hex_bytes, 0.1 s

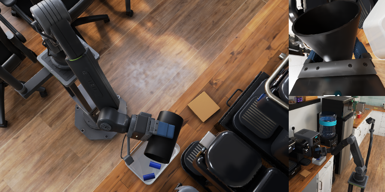R 65 805 161, 96 19 -21, -20 98 -2, 79. Camera 966, 0 94 34, 100 0 0

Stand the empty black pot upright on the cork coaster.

7A87E882B80C7EF72D433
